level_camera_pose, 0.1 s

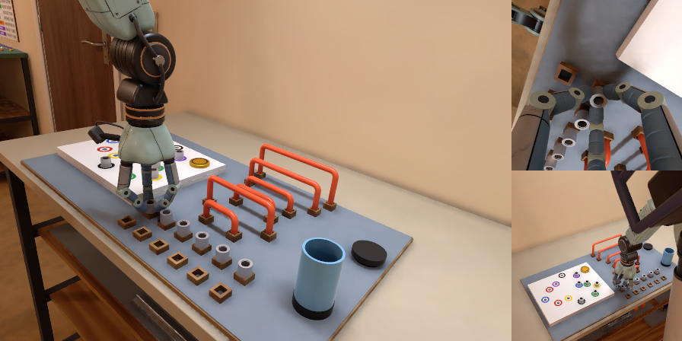R -160 323 548, 1 100 1, 65 -1 76, 16, tips 0 -14 145, 15 8 146, -14 8 146. Base. Camera 362, 4 40 91, 100 -9 0
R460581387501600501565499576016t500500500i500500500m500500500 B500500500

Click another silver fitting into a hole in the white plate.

R460578387501600501565499576001t500503499i493497497m505497498
